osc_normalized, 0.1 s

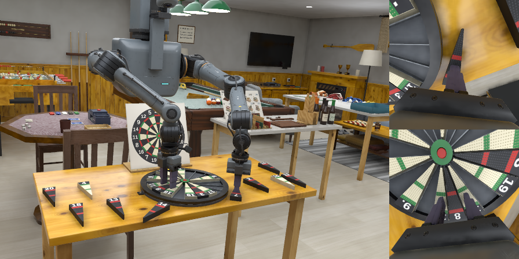R 500 -84 45, 0 3 -100, 96 28 1, 45. L 617 171 32, 0 0 -100, 60 80 0, 0. Base. Camera 1705 -656 586, -85 48 -23, 47 88 7

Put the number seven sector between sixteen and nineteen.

[0.000, 0.000, 0.000, 0.000, 0.000, 0.000, 0.04, 0.001, 0.003, 0.031, 0.005, 0.002, -0.001, 1.00, 0.000, 0.000, 0.000]
